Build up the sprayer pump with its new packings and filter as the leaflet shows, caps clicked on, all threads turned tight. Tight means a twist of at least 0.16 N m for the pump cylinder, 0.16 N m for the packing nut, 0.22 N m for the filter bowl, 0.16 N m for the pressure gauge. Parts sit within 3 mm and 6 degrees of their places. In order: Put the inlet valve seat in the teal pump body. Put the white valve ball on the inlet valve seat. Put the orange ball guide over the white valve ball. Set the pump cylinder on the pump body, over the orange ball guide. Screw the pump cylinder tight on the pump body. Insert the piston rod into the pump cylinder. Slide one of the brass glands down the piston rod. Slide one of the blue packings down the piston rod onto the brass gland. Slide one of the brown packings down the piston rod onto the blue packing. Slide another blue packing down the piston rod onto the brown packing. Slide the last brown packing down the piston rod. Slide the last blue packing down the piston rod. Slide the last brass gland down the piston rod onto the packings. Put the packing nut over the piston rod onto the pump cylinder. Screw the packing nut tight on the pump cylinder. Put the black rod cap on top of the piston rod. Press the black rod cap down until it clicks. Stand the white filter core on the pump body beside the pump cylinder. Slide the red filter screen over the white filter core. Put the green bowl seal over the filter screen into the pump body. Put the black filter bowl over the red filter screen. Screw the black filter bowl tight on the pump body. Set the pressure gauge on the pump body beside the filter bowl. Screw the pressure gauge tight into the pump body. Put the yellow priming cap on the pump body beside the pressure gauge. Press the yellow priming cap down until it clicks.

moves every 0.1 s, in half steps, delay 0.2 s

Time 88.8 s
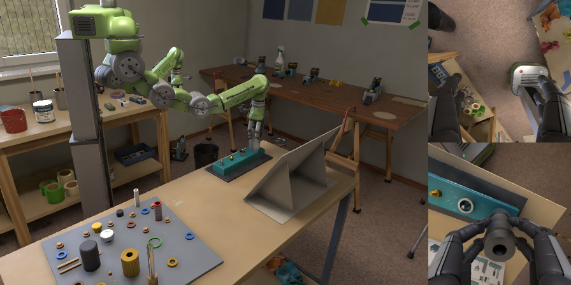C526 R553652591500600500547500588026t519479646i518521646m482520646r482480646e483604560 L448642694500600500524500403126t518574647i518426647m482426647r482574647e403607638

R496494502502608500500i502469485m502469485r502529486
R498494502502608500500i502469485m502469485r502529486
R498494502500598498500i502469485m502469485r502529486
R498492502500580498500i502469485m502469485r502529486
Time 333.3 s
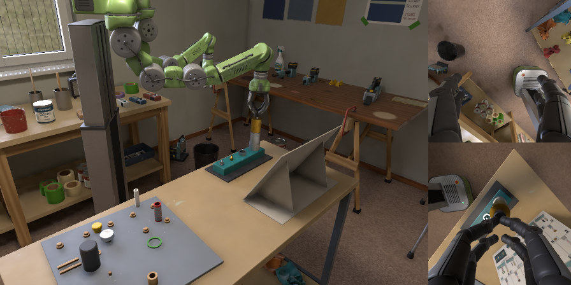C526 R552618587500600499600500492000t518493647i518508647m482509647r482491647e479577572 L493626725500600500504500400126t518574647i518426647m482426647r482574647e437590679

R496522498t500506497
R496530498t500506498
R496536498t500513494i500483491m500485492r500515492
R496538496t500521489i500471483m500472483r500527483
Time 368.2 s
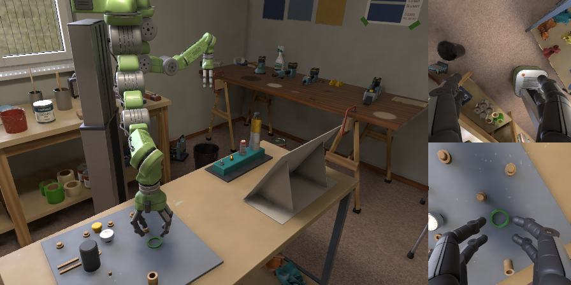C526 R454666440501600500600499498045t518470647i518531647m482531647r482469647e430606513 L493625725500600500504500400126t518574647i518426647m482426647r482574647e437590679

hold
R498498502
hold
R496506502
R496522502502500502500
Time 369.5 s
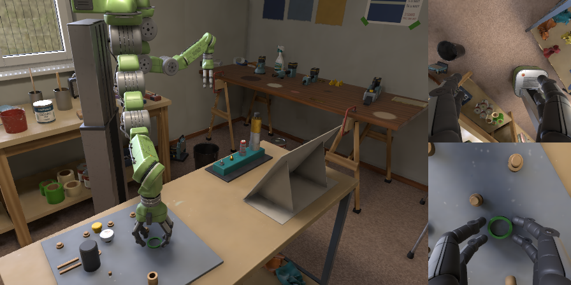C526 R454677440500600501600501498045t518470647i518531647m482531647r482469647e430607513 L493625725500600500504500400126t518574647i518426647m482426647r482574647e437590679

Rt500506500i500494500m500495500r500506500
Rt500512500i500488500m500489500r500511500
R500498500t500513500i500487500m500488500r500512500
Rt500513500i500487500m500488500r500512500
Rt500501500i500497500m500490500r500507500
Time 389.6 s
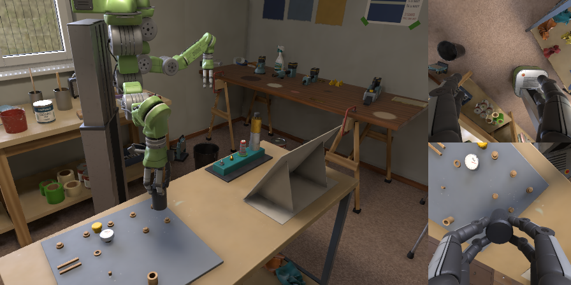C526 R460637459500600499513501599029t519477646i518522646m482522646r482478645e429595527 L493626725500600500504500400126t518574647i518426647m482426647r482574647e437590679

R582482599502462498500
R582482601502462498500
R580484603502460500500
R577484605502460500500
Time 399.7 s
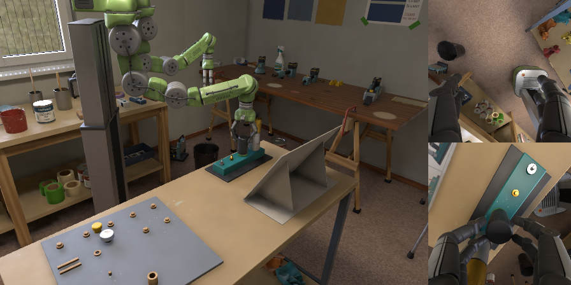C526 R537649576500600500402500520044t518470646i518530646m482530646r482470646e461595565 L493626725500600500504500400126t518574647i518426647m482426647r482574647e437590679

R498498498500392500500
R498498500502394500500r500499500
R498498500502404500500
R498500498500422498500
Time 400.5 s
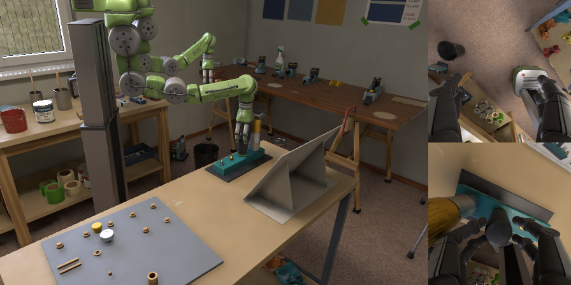C526 R537649575500600500468500405044t518470646i518530646m482530646r482469646e460591565 L493626725500600500504500400126t518574647i518426647m482426647r482574647e437590679

Rt500503500i500498500m500498500r500502500
Rt500509499i500492500m500492500r500508500
Rt500506499i500495500m500495500r500505500
Rt500505499i500494499m500494499r500506499
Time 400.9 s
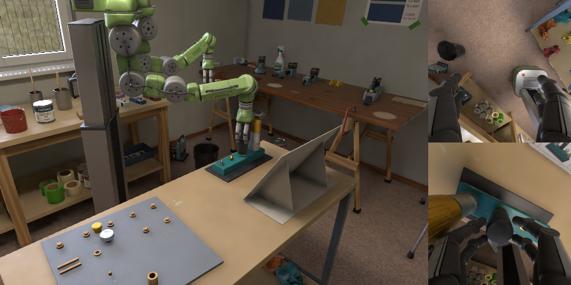C526 R537649576500600500469500405044t518470647i518530646m482530646r482470646e460590565 L493626725500600500504500400126t518574647i518426647m482426647r482574647e437590679

Rt500507498i500490497m500490497r500510497
Ri500490497m500490497
R498498498500506500500t500506498i500493498m500493498r500506498
R498498498500530500500t500507498i500492498m500492498r500507498
R498498498500560500500e504500500
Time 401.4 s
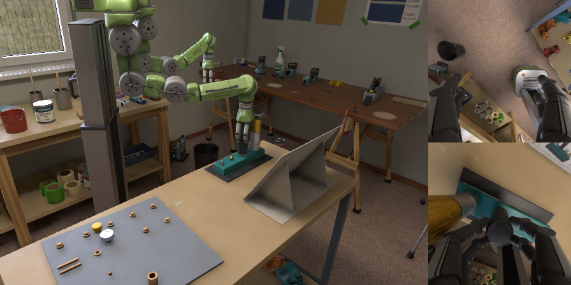C526 R537649576500600500469500405031t519476646i518523646m482523646r482477645e460590565 L493626725500600500504500400126t518574647i518426647m482426647r482574647e437590679

R498498498500586500500
R498498498500602500500i500492498m500491498r500508498
R498498498500608500500t500508497i500490497m500490497r500509497
R498498498500610500500t500510497i500488496m500488496r500511497
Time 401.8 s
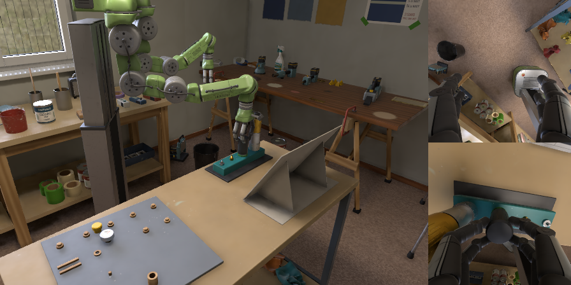C526 R537649576500600500435500424031t519476646i518523646m482523646r482477645e460590565 L493626725500600500504500400126t518574647i518426647m482426647r482574647e437590679

R498498498500610500500i500487496m500487496r500512497
R498498498500610500500
R496498498500610500500
R496498498500610500500
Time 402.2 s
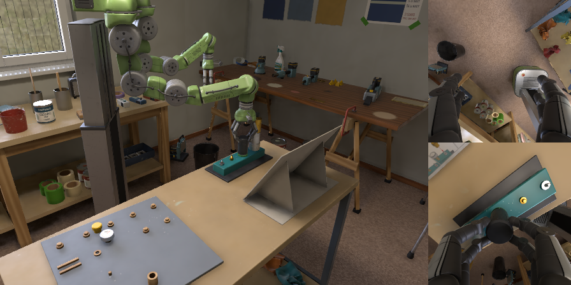C526 R537650576500600500402500482030t519476646i518522645m482523646r482478645e460594565 L493626725500600500504500400126t518574647i518426647m482426647r482574647e437590679

R496498498500610500500
R496498498500610500500
R496498498500610500500
R496498498500610500500
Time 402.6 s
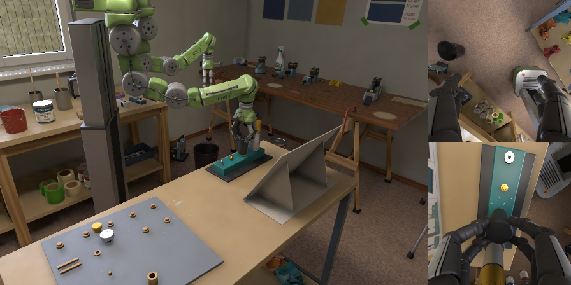C526 R537650576500600500425500566030t519477646i518522645m482523646r482478646e460597565 L493626725500600500504500400126t518574647i518426647m482426647r482574647e437590679

R496498498500608500500
R496498498500608500500
R496498498502610500500
R496498498502610500500
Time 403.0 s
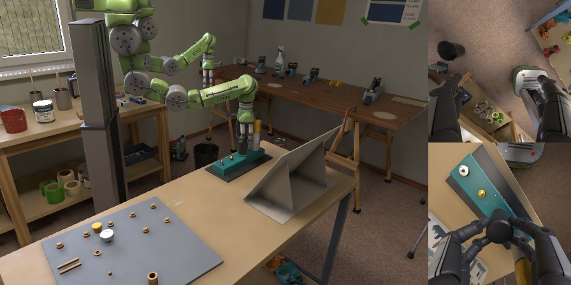C526 R537650576500600500494500600030t519477646i518522645m482523646r482478646e461600565 L493626725500600500504500400126t518574647i518426647m482426647r482574647e437590679

R496498498500610500500
R496498498500608500500
R496498498500596500500
R496498498500578500500
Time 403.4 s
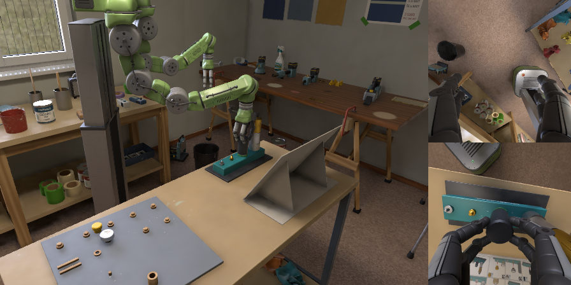C526 R537650576500600500567500574030t519477646i518522646m482523646r482478646e461602565 L493626725500600500504500400126t518574647i518426647m482426647r482574647e437590679

R496498498500548500500
hold
hold
hold
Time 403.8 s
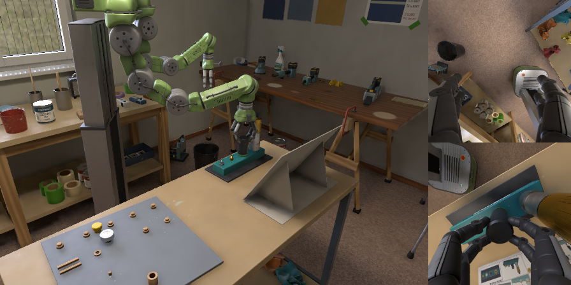C526 R537650576500600500596500527030t519477646i518522646m482523646r482478646e462603565 L493626725500600500504500400126t518574647i518426647m482426647r482574647e437590679

Rt500505498i500494498m500493498r500506498
Rt500499500i500499500m500499500r500501500
R496498500500496500500i500501500m500501500r500499500
R496498500502490500500t500498500i500501500m500501500r500498500
R496498498502466500500t500498500i500502500m500502500r500498500
R498498498500438500500t500497500i500502500m500502500r500497500
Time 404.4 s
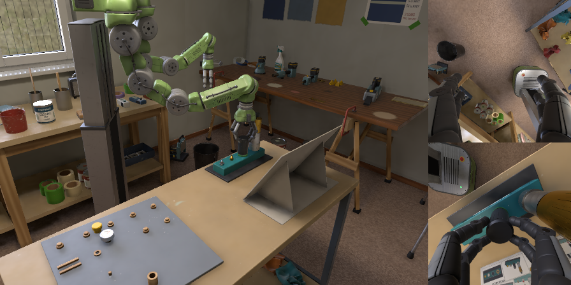C526 R537650576500600500596500527033t519476646i518524646m482524646r482477646e462603565 L493626725500600500504500400126t518574647i518426647m482426647r482574647e437590679

R498498500500414500500t500497500i500503500m500504500r500496500
R498498500500400500500m500503500r500497500
R498498498500392500500t500498500i500502500r500497500
R498500498500390500500i500502500m500501500r500497500
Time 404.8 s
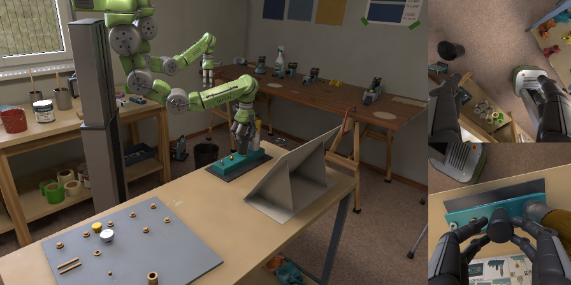C526 R537650576500600500578500562039t519473646i518527646m482527646r482474646e462602565 L493626725500600500504500400126t518574647i518426647m482426647r482574647e437590679

R498500498500392500500t500498500m500501500
R498498498500392500500
R496498500500390500500m500501500
R498498500500390500500t499500501r500499501
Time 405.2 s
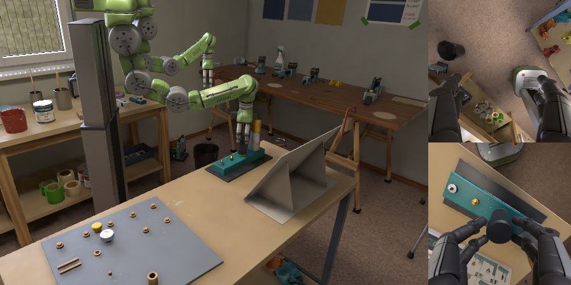C526 R537650576500600500521500598043t519471646i518529646m482529646r482471646e461600565 L493626725500600500504500400126t518574647i518426647m482426647r482574647e437590679

R498498498500390500500
R498498498502392500500
R498500498502392500500
R498498498500392500500
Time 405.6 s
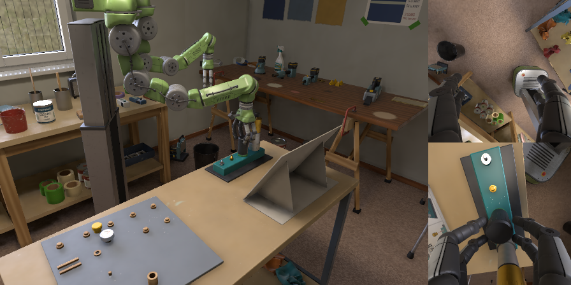C526 R537650576500600500437500578044t518470647i518530646m482530646r482470647e461598565 L493626725500600500504500400126t518574647i518426647m482426647r482574647e437590679

R496498498500390498500
R496498498500390498500
R498498498500392500500
R498500500500392500500
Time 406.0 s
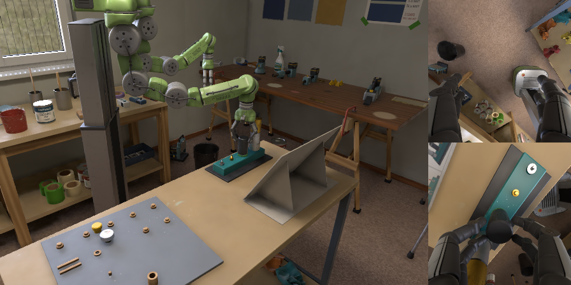C526 R537650576500600500401500510044t518470647i518530646m482530646r482469647e461596565 L493626725500600500504500400126t518574647i518426647m482426647r482574647e437590679

R498500500500392500500
R498500498500392500500
R498498498500404500500
R496498498500422500500
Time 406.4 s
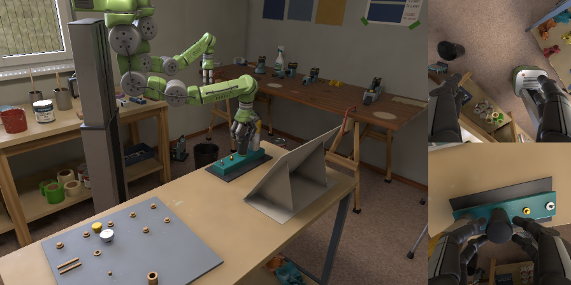C526 R537650576500600500423500437044t518470647i518530646m482530646r482469647e460593565 L493626725500600500504500400126t518574647i518426647m482426647r482574647e437590679

R498498500500454500500
R498498500500482500500t500499500
hold
hold
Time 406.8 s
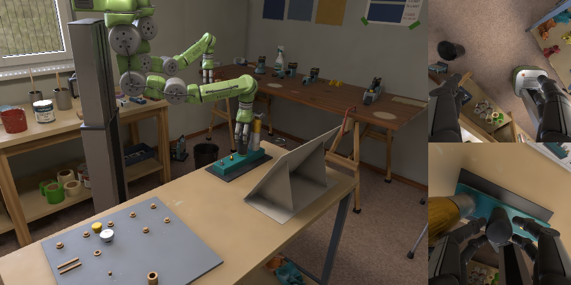C526 R536650576500600500466499406044t518470647i518530646m482530646r482469647e460591565 L493626725500600500504500400126t518574647i518426647m482426647r482574647e437590679

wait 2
R498500496
R496500496
R496498496
hold
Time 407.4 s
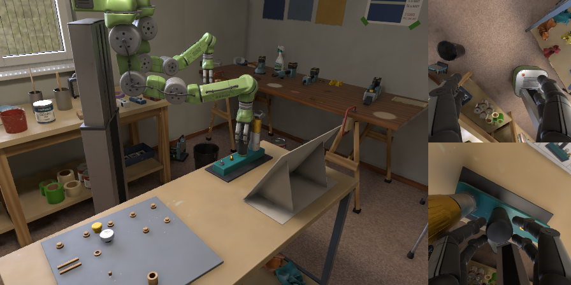C526 R537650576500600499469499405044t518470647i518530646m482530646r482469647e460591565 L493626725500600500504500400126t518574647i518426647m482426647r482574647e437590679

hold
hold
Rt500506500i500495501m500495501r500506500
Rt500511500i500490501m500489501r500512500
Rt500504499i500496499m500496499r500505499
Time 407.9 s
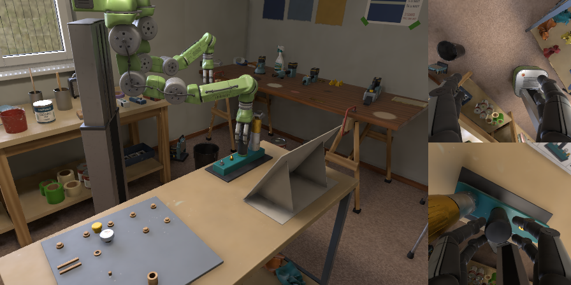C526 R536650575500600499469499405044t518470647i518530646m482530646r482470647e460591565 L493626725500600500504500400126t518574647i518426647m482426647r482574647e437590679

R498500498t500505497i500493497m500493497r500507497
Rt500509496i500489495m500490495r500511495
Rt500507498i500493498m500494498r500507498
R498496496500516498500r500507498
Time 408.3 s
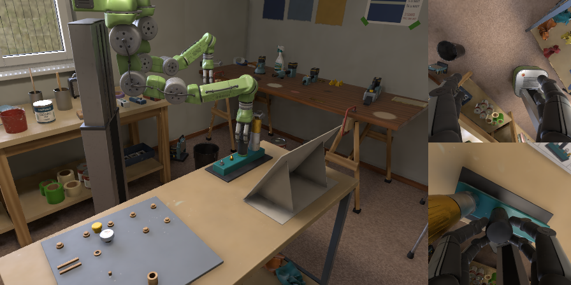C526 R536650576500600499469499405034t518474647i518524646m482523646r482476646e460591565 L493626725500600500504500400126t518574647i518426647m482426647r482574647e437590679

R496496496500546498500t500508498i500493498m500494498r500509497
R498498496500576500500i500491498m500492498r500510497
R498498496500598500500t500510497i500490497m500491497r500511496
R498498496500608500500
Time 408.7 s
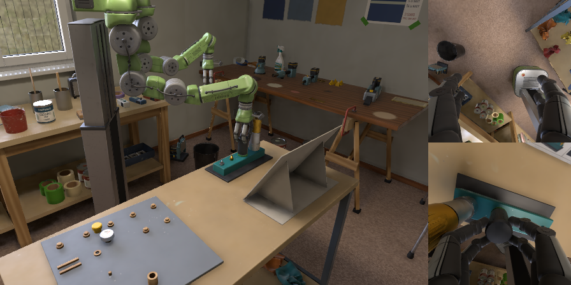C526 R536650576500600500456500410032t518475646i518523645m482522645r482477645e460592565 L493626725500600500504500400126t518574647i518426647m482426647r482574647e437590679

R498498496500610500500m500492498
R498496496500610500500r500511497
R497496494500612500500
R497496494500612500500
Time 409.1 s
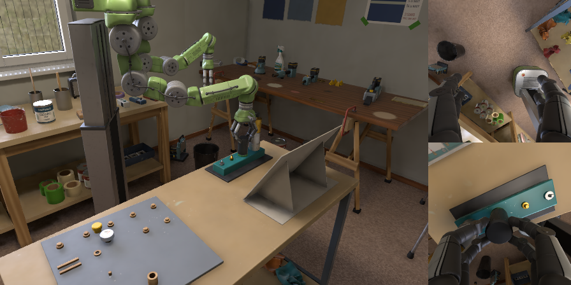C526 R537650576500600500404500472031t518476646i518522645m482521645r482478645e460595565 L493626725500600500504500400126t518574647i518426647m482426647r482574647e437590679

R497496494500612500500
R497498494500610500500
R497498494500612500500
R497496494498612500500
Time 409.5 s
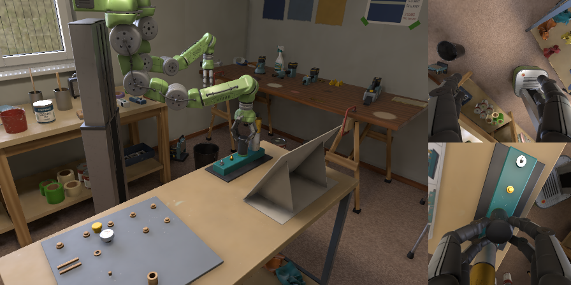C526 R537650576499600500413499549030t518476646i518522645m482522645r482478645e461598565 L493626725500600500504500400126t518574647i518426647m482426647r482574647e437590679

R495496494498612500500
R494498496500610500500t500507498i500489497m500490497
R494498496500610500500
R494496496500612500500
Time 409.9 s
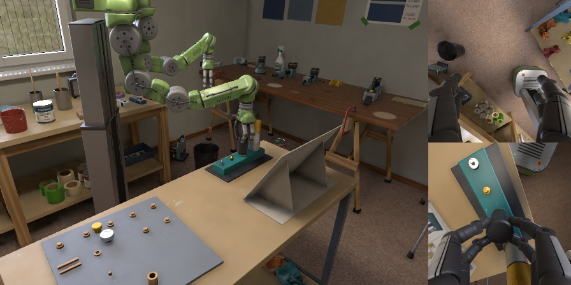C526 R537650576500600500474500597030t518477646i518523645m482522645r482478645e461600565 L493626725500600500504500400126t518574647i518426647m482426647r482574647e437590679

R494498496500612500500m500489497
R494498496500612500500i500488496
R494498496500612500500
R494498497500604500500
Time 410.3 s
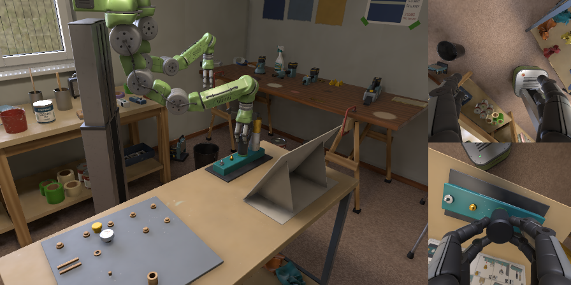C526 R537650576500600500551500586030t519477646i518523646m482523645r482479645e461603565 L493626725500600500504500400126t518574647i518426647m482426647r482574647e437590679

R496498498500590500500
R496498498500566500500
R496496496500532500500
R496496496500510500500
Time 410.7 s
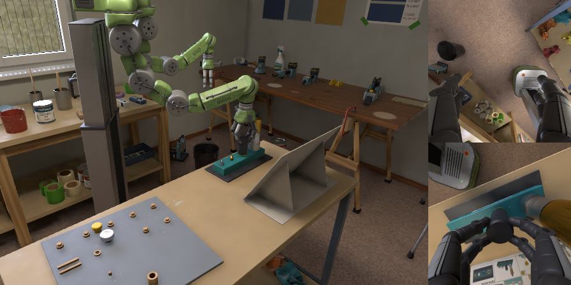C526 R537650576500600500594500534030t519477646i518523645m482522645r482479645e461605565 L493626725500600500504500400126t518574647i518426647m482426647r482574647e437590679

hold
hold
Rt500503499i500494498m500494498r500504498
R496496498500498502500t500499500i500499500m500499500r500500501
Ri500501500m500501500r500499500
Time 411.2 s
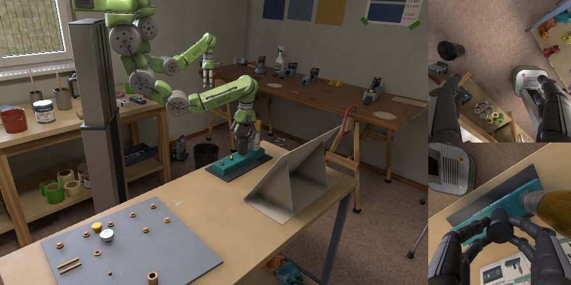C526 R537650576501600500597499526030t519477646i518523646m482523645r482479645e461605565 L493626725500600500504500400126t518574647i518426647m482426647r482574647e437590679

R496498498500492500500t500498500i500501500m500501500r500498500
R496498498500468500500t500498500i500502500m500502500
R496498498500438500500t500497500i500502500m500502500r500497500
R496498500500414500500t500497500i500502500m500504500r500497500
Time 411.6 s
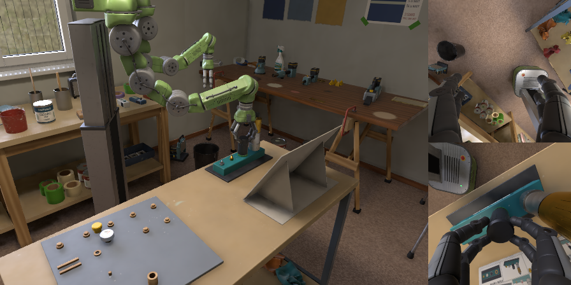C526 R536650575500600500595500531035t519475646i518526646m482524646r482477646e462605565 L493626725500600500504500400126t518574647i518426647m482426647r482574647e437590679

R496500500500400500500i500502500m500504500r500497500
R498500500500392500500
R498498498500390500500i500500499m500501500
R498498498500390500500i500499500m500499500
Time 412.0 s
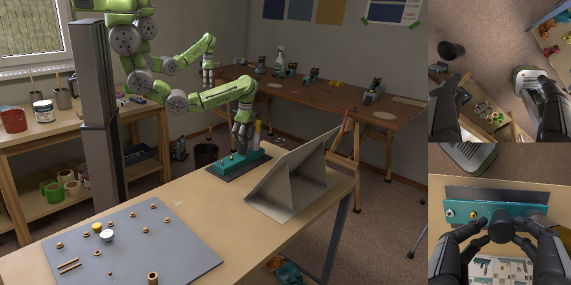C526 R536650575500600500566500576041t519472646i518529646m482528646r482475646e461604565 L493626725500600500504500400126t518574647i518426647m482426647r482574647e437590679

R498498498500392500500t500499500i500500501m500500501r500497500
R498498498500392500500t500498501i500501501m500501501r500497501
R498498500500392500500r500497501
R498500500500390500500m500501500
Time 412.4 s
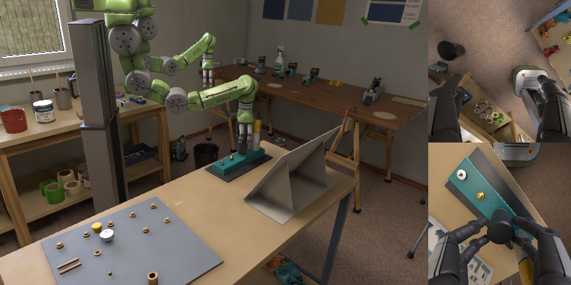C526 R536650575500600500482500598042t519472646i518529646m482529646r482472646e461602565 L493626725500600500504500400126t518574647i518426647m482426647r482574647e437590679

R498498498500390500500i500501500r500499500
R498498498500392500500r500499500
R496498498500392500500
R496498498500390500500
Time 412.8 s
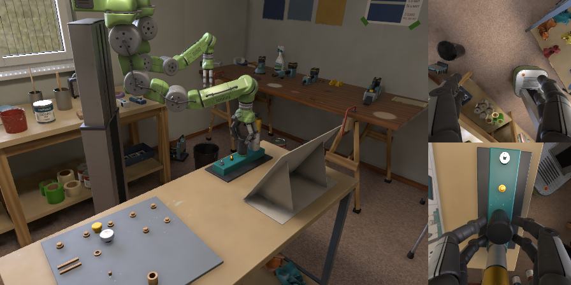C526 R536650575500600500423500564044t519470647i518530647m482530647r482470646e461600565 L493626725500600500504500400126t518574647i518426647m482426647r482574647e437590679

R498498498500392500500
R498500500500392500500
R498500500500390500500
R498498498500390500500
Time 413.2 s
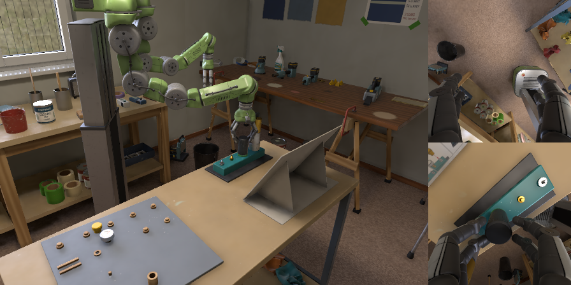C526 R536650575500600500402500481044t519470647i518530647m482530647r482470646e460597565 L493626725500600500504500400126t518574647i518426647m482426647r482574647e437590679

R498498498500394500500
R496498498502406500500
R498498498502422500500
R498498498500452500500
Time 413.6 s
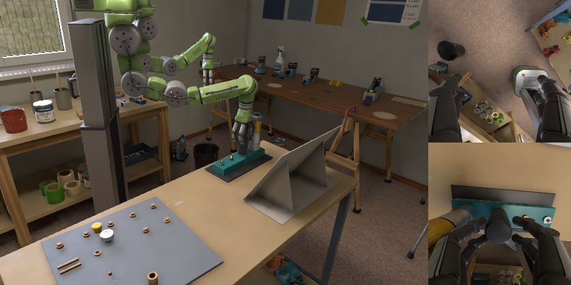C526 R536650575500600499443499418044t519470647i518530647m482530647r482470646e460595565 L493626725500600500504500400126t518574647i518426647m482426647r482574647e437590679

hold
hold
hold
Rt499506500i500495500m500494500r500505500
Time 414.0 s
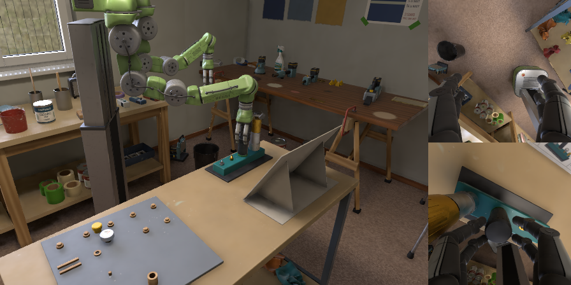C526 R536650575500600500469499405044t519470647i518530647m482530647r482470646e460593565 L493626725500600500504500400126t518574647i518426647m482426647r482574647e437590679

Rt499511500i500489500m500489500r500511500
Rt500503499i500495499m500495499r500505499
Rt500506498i500491498m500492498r500509498
Rt500510496i500488495m500488495r500513495
Rt500507498i500492498m500493498r500508498
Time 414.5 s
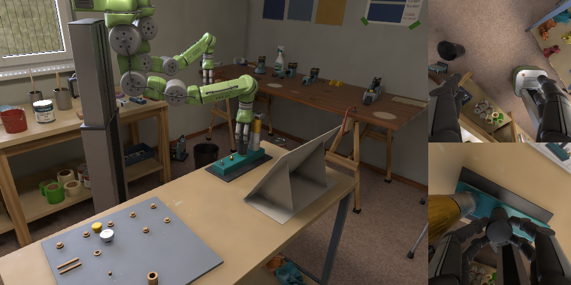C526 R536650576500600500469499405034t519474647i518524646m482523646r482476646e460593565 L493626725500600500504500400126t518574647i518426647m482426647r482574647e437590679

R498498496500516498500i500493498m500494498r500508498
R498498496500546498500t500508497i500491497m500492497r500510497
R498498496500576500500t500509497i500489497m500491497r500512496
R498498496500596500500t500510497m500490497
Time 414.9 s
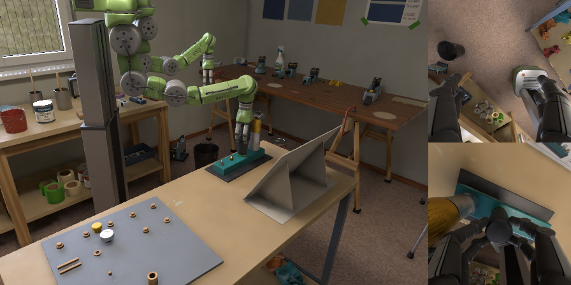C526 R536650576500600500461500408031t519475646i518523646m482521645r482477646e460594565 L493626725500600500504500400126t518574647i518426647m482426647r482574647e437590679

R498498496500606500500
R498498496500610500500
R498498496500612500500
R497498494500612500500
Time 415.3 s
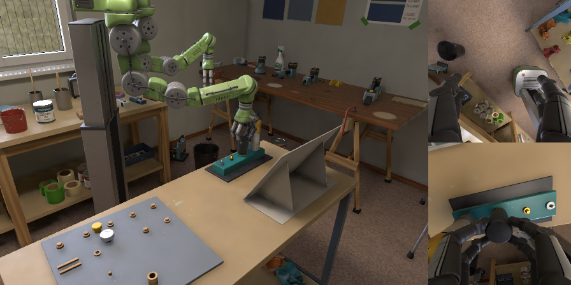C526 R536650576500600500411500453031t519476646i518522646m482521645r482477646e460596565 L493626725500600500504500400126t518574647i518426647m482426647r482574647e437590679

R497498494500612500500
R497498494500612500500
R497498494498610500500
R497498494498610500500
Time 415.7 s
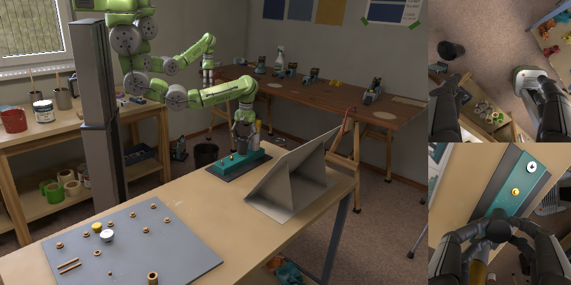C526 R537650576500600500405500531031t519476646i518522646m482521645r482477646e461599565 L493626725500600500504500400126t518574647i518426647m482426647r482574647e437590679

R495498494500612500500
R495498494500612500500
R495498494500610500500
R495498494500610500500t500508497i500488496m500489496
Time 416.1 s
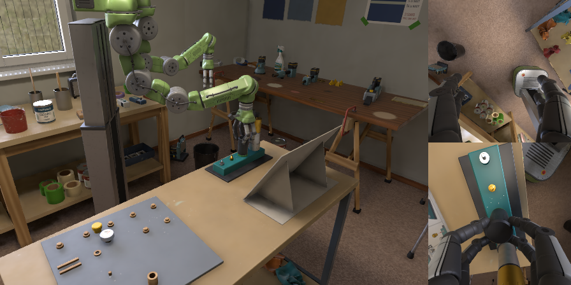C526 R537650576500600500456500590030t519476646i518523646m482522645r482477646e461601565 L493626725500600500504500400126t518574647i518426647m482426647r482574647e437590679

R492498495500612500500
R492498495500612500500
R494498496500610500500i500487496m500487496
R494498497500612500500t500507498
